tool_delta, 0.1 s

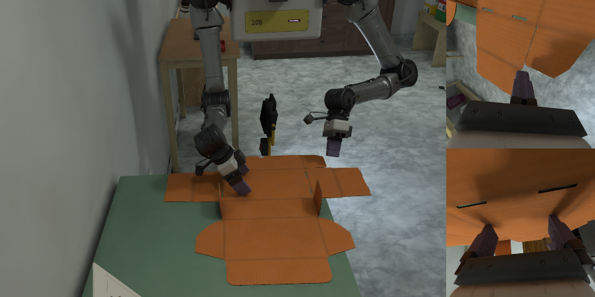R 32 761 1040, 54 84 0, 0 0 100, 94. L 324 740 1143, -16 83 -53, -11 52 85, 0. Base. Camera 783, -2 53 85, 100 4 0

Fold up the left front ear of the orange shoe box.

R506504509500501500501 L486521498501501499501 B500500500
